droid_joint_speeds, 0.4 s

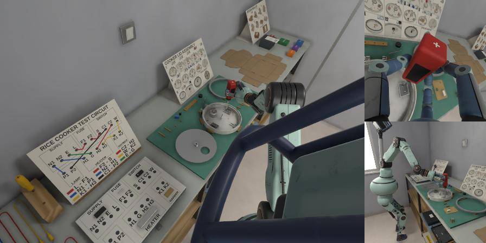R joints 61 47 91 -47 -41 125, 439 -615 197, 78 -50 -37, -54 -84 0, 35, tips 0 -37 148, 12 16 142, -13 15 142. Torso joints 283. Base. Camera 106 337 967, 39 -54 -74, -79 -62 4

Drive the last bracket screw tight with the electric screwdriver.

[0.01, -0.04, 0.01, -0.03, 0.02, 0.04, 0.86, 0.000, -0.008, -0.001, 0.020, -0.004, 0.007, -0.011, 0.021, 0.011, 0.000, 0.000, 0.000, 0.000]
